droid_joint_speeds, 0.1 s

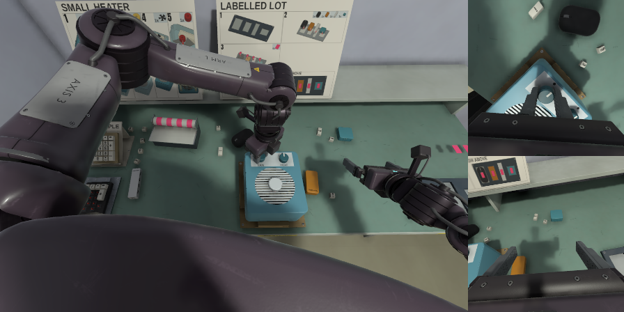R joints -29 54 10 128 -28 -35 -114, 479 -295 179, 76 12 -64, 15 -99 0, 110. L joints 91 12 -110 87 -71 2 42, 461 11 130, 0 0 -100, 83 -55 0, 29. Torso joints 807. Base. Camera 119 13 701, 49 12 -86, 24 -97 0

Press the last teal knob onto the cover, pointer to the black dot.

[0.00, 0.00, -0.01, 0.00, 0.00, -0.01, 0.00, 0.00, 0.00, 0.03, 0.00, 0.04, 0.00, -0.01, 0.01, 1.00, 0.000, 0.000, 0.000, 0.00]
